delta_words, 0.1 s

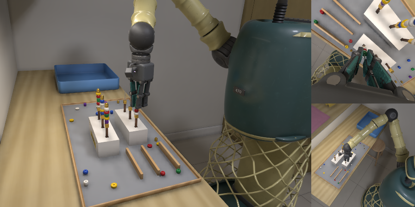R -38 337 829, 0 100 0, -73 0 68, 12. Camera 499, 2 38 93, 100 -6 0

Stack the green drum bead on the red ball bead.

R down 2 tipaway 0 open 17
